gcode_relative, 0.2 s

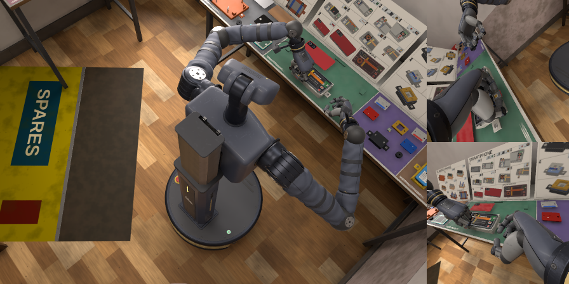R 470 -147 883, -1 78 -62, 100 2 1, 4, tips 18 33 107, 18 61 108, 6 44 74, -10 40 66, -21 39 60. L 518 42 829, 3 0 -100, 12 99 0, 13, tips 18 -27 106, 17 -66 107, 6 -43 74, -10 -40 66, -21 -40 59. Base. Camera -410 -322 2164, 30 27 -92, 72 -69 4

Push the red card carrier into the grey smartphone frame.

T1 G91 G1 X0.0 Y0.0 Z0.0 A0.0 B0.0 C0.0 S4.1
T2 G91 G1 X-6.7 Y9.1 Z1.7 A5.8 B-2.9 C-2.2 S13.0
